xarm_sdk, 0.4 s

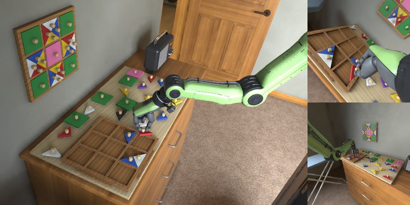R 622 -225 83, -8 2 -100, 97 -21 -9, 3, tips 15 33 124, 16 59 126, 7 43 72, -10 40 64. Base. Camera 751 522 802, -16 -77 -61, -99 12 11
arm.set_servo_cartesian([622.0, -225.2, 83.3, -175.1, -0.2, 77.6])
arm.set_gripper_position(25)
arm.move_thumb(14.8, 33.3, 124.5)
arm.move_index(15.6, 58.9, 125.7)
arm.move_middle(6.6, 43.2, 72.4)
arm.move_ring(-10.2, 40.1, 63.9)
base.move(0.0, 0.0, 0.0)

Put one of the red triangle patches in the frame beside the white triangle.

arm.set_servo_cartesian([648.0, -156.3, 78.2, -179.5, 0.0, 90.3])
arm.set_gripper_position(0)
arm.move_thumb(15.1, 35.8, 123.8)
arm.move_index(15.7, 56.7, 125.1)
arm.move_middle(6.5, 43.1, 72.1)
arm.move_ring(-10.2, 40.1, 63.8)
